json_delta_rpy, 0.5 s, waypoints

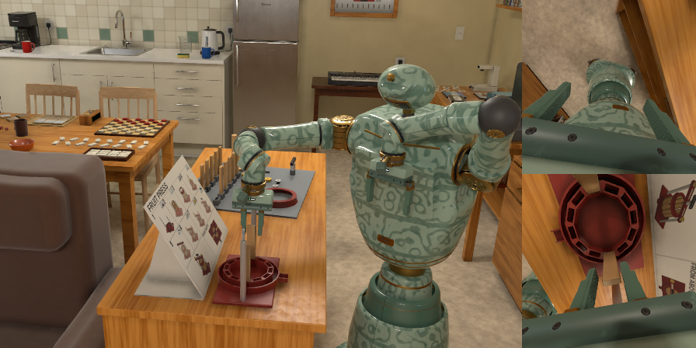R 551 -199 133, 2 -1 -100, 64 -77 1, 35. L 288 73 226, 0 0 -100, 0 -100 0, 110. Base. Camera 1534 828 832, -66 -67 -35, -72 70 2

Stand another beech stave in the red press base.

{"right": {"position": {"x": -1.5, "y": -0.8, "z": 25.5}, "rotation": {"roll": 0.0, "pitch": -0.2, "yaw": 0.0}}, "left": {"position": {"x": 0.1, "y": -0.2, "z": 0.0}}}
